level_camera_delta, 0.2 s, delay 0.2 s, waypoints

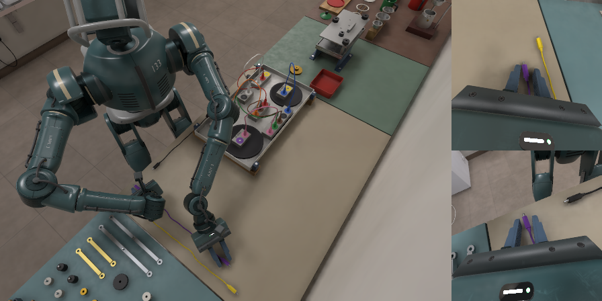R -323 908 389, -51 65 57, 75 0 66, 23. L -11 907 144, 40 64 -65, -85 -1 -53, 26. Base. Camera 924, 0 86 52, 100 0 0

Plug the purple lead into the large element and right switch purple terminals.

R500504500501500501477 L501503500500499500474 B500500500
